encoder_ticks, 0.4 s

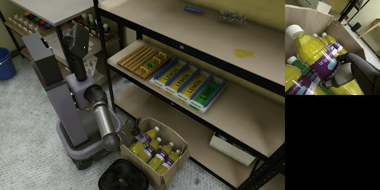R joints 90 108 40 137 15 74 -45, 247 -370 252, 10 8 -99, 22 -97 -5, 59, tips 13 5 105, 17 76 106, 3 77 105, -10 77 102. Torso joints 250. Base. Camera -167 -947 1521, 39 55 -74, 82 -58 0
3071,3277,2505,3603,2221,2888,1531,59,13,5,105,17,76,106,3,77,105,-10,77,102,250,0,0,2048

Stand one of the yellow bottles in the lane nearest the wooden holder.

3055,3494,2882,3574,2625,2812,1081,44,15,33,102,17,61,106,3,69,104,-10,72,102,250,0,0,2048
